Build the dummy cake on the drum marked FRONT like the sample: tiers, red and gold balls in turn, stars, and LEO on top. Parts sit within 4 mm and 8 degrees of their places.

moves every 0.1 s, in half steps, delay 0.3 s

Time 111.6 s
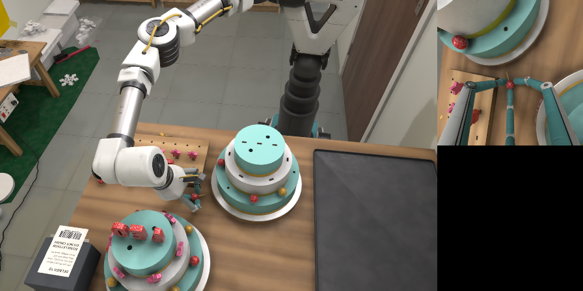C553 R473701360524593527452536420018t500485700i513508700m486508700e457624430

R504470502498500502500
R504448504498498502500i490494496
R508424514490494508500
R518406530478488514500e448434560
R528394546468484522500
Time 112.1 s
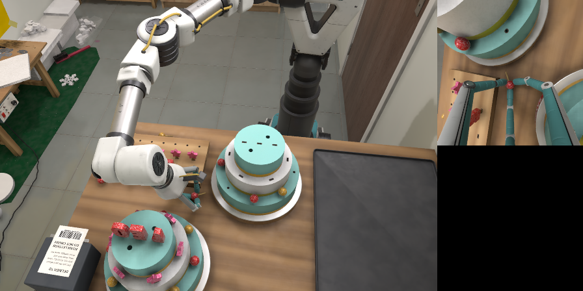C553 R473699360524593527452535419016t500486698i512507699m487507699e456623430

R538388566460480528500
R547388578454476532500
R559390592450472538500
R573392607448468544500
R593404617448466550500
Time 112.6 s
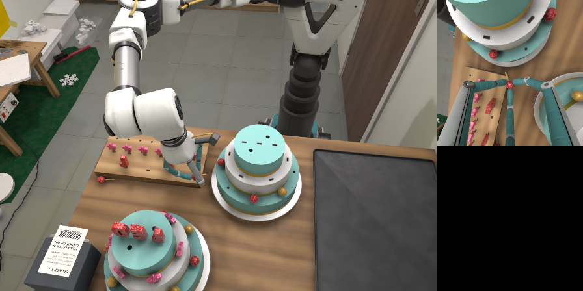C553 R476680366509599510457513411015t500486698i512506699m488507699e446610442

R613428623448466556500e498432544
R629460619452468558500e528426490
R639490607454470560500e571416427
R639512593458472558500
R625526573464478552500
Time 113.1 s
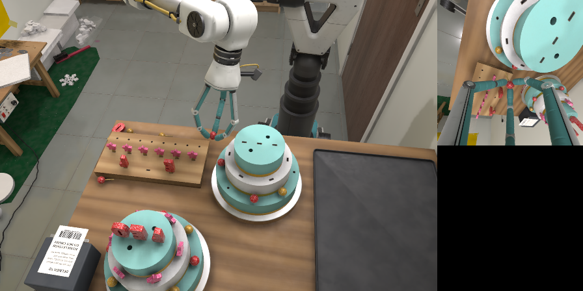C553 R488662383481595475478471407014t500486698i512506699m488507698e438596461

R612532557470482546500
R596538543474486538500e701478347
R576550523480488530500e691488381
R550558502486492522500e659484423
R520556486m508494497e604480465
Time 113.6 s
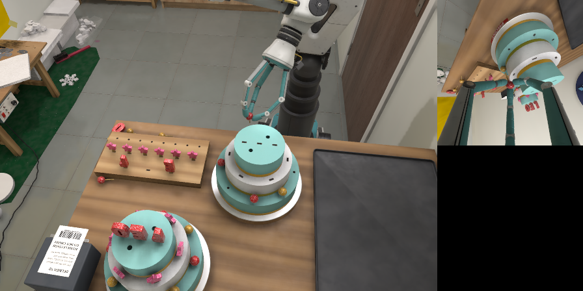C553 R515662399453567442515442420014t500486698i512506699m488507698e463580436

R500548478e560478490
R494530484
R496514492
hold
hold
